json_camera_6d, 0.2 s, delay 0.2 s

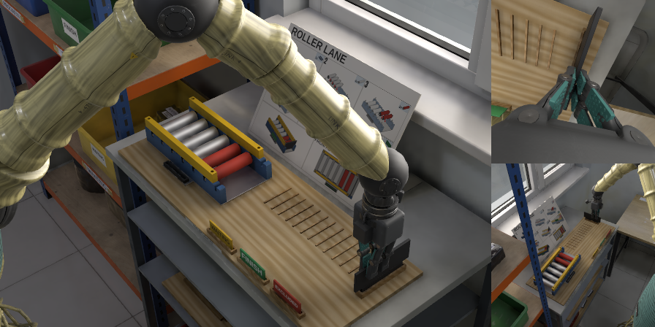R 247 193 1410, 5 77 63, 61 48 -63, 6. Camera 1128, -5 -78 -63
{"arm": {"position": [0.247, 0.193, 1.410], "rotation": [0.794, -0.411, 0.448, 0.606, 0.480, -0.634], "gripper": 0.006}}

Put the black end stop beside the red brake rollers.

{"arm": {"position": [0.224, 0.146, 1.401], "rotation": [0.794, -0.413, 0.447, 0.607, 0.480, -0.634], "gripper": 0.000}}
